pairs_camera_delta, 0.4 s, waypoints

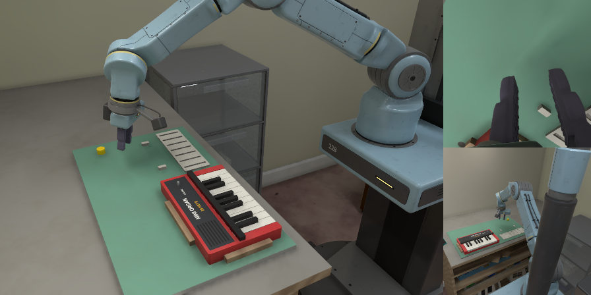R -231 -9 895, -17 86 48, 18 -45 88, 26. Base. Camera 514, 0 -87 -49

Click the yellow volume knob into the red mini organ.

position x=-64 y=-12 z=+56 rotation rx=+2.2 ry=-13.7 rz=-3.8 | base forward=+0 left=+0 turn_left=+0.0
